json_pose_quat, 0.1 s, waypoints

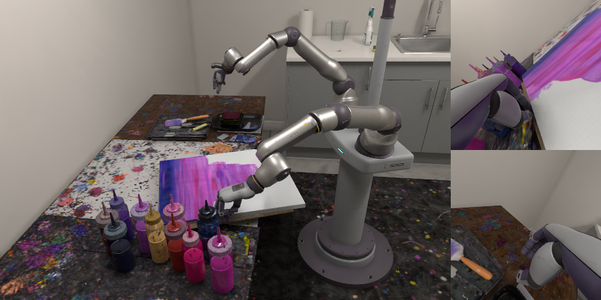R 656 -368 162, 23 -5 -97, 10 -99 7, 34, tips 16 26 137, 25 76 138, 6 77 138, -11 30 88. L 737 515 42, 28 8 -96, -96 5 -28, 0, tips 17 -45 137, 23 -57 138, 6 -54 137, -11 -29 79. Camera 809 1423 845, -8 -86 -51, -99 13 -6
{"right": {"position": [0.656, -0.368, 0.162], "rotation": [0.030, 0.991, 0.056, 0.114], "gripper": 0.034, "thumb": [0.016, 0.026, 0.137], "index": [0.025, 0.076, 0.138], "middle": [0.006, 0.077, 0.138], "ring": [-0.011, 0.030, 0.088]}, "left": {"position": [0.737, 0.515, 0.042], "rotation": [0.131, -0.685, 0.713, -0.070], "gripper": 0.000, "thumb": [0.017, -0.045, 0.137], "index": [0.023, -0.057, 0.138], "middle": [0.006, -0.054, 0.137], "ring": [-0.011, -0.029, 0.079]}}

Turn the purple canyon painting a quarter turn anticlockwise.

{"right": {"rotation": [0.031, 0.991, 0.056, 0.118], "gripper": 0.035, "thumb": [0.016, 0.025, 0.137], "index": [0.025, 0.077, 0.137], "middle": [0.005, 0.077, 0.137]}, "left": {"position": [0.736, 0.508, 0.042], "rotation": [0.132, -0.685, 0.714, -0.067], "thumb": [0.017, -0.048, 0.136], "index": [0.023, -0.055, 0.137], "middle": [0.005, -0.054, 0.137], "ring": [-0.011, -0.029, 0.078]}}
